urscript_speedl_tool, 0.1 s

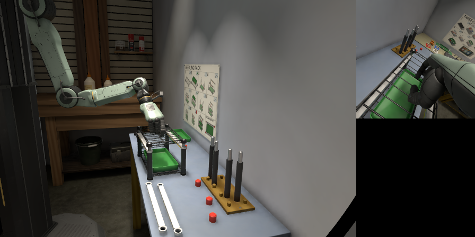R -84 330 1032, 13 99 6, 41 0 -91, 13, tips 23 33 129, 23 77 131, 8 54 76, -13 51 67. Base. Camera 476, 0 23 97, 100 -2 0

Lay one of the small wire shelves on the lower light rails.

speedl(in_tool([-0.008, -0.001, 0.042, 0.00, 0.00, 0.00]), a=5)
rq_move(255)
set_thumb([0.000, 0.000, 0.000])
set_index([0.000, 0.000, 0.000])
set_middle([0.000, 0.000, 0.000])
set_ring([0.000, 0.000, 0.000])
set_base([0.000, 0.000, 0.00])
